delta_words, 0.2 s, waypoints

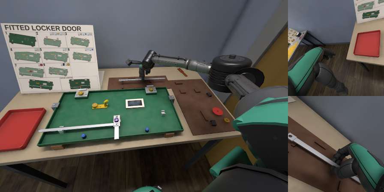R 12 464 632, 0 100 0, -14 0 99, 7, tips 15 36 124, 24 59 125, 6 59 125, -9 40 58, -21 41 52. L -523 240 27, 0 100 1, 76 1 -65, 96, tips 15 12 123, 21 -106 124, 4 -106 125, -13 -107 122, -28 -104 102. Base. Head -30 40. Camera 499, 4 70 71, 100 -5 0

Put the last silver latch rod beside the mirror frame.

R up 39 tipaway 0 close 7t502513495i499493498m500494497r499501499l500501498 L near 1 B500500500 E500500
